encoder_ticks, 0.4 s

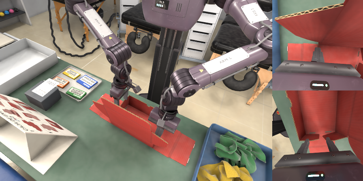R joints 81 22 -109 89 -67 -8 75, 450 -77 864, 0 0 -100, 99 -14 0, 59. L joints 78 33 -103 84 -57 -18 129, 556 146 871, 26 -4 -96, -14 -99 0, 0. Torso joints 810. Base. Camera 927 169 1508, -65 -24 -72, -40 91 6
2970,2303,806,3065,1285,1959,2897,59,2933,2428,871,3007,1399,1840,3521,0,810,0,0,2048

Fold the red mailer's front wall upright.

2961,2300,799,3052,1295,1956,2887,60,2919,2444,867,3032,1411,1824,3524,0,809,0,0,2048
